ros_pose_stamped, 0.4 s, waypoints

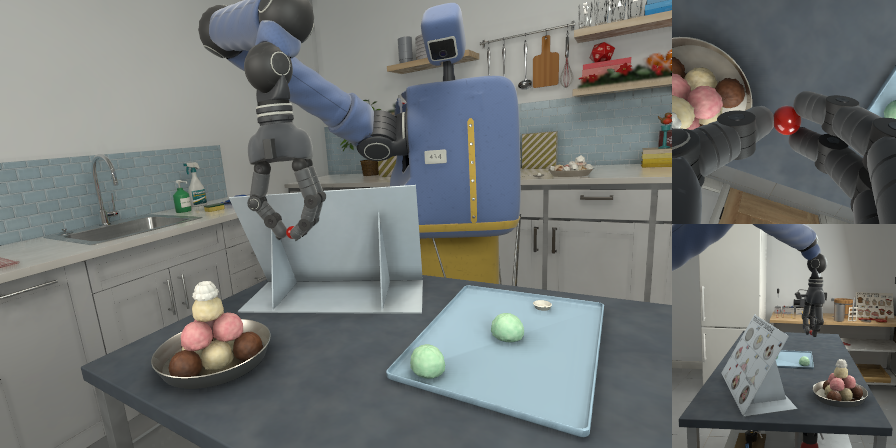R 785 -295 230, -1 1 -100, 0 100 1, 12, tips 0 -19 177, 15 17 178, -15 15 177. Camera 1425 -34 371, -94 -26 -20, -25 96 -9
pose: {position: {x: 0.7847, y: -0.2951, z: 0.2299}, orientation: {x: 0.002, y: -1.000, z: -0.007, w: 0.005}}
gripper: {position: 0.0124}
thumb: {thumb_x: 0.0000, thumb_y: -0.0191, thumb_z: 0.1765}
index: {index_x: 0.0152, index_y: 0.0166, index_z: 0.1779}
middle: {middle_x: -0.0152, middle_y: 0.0151, middle_z: 0.1773}

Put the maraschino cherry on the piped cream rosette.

pose: {position: {x: 0.8268, y: -0.4115, z: 0.2122}, orientation: {x: 0.002, y: -1.000, z: -0.002, w: 0.003}}
gripper: {position: 0.0000}
thumb: {thumb_x: 0.0000, thumb_y: -0.0156, thumb_z: 0.1755}
index: {index_x: 0.0152, index_y: 0.0138, index_z: 0.1770}
middle: {middle_x: -0.0152, middle_y: 0.0137, middle_z: 0.1766}
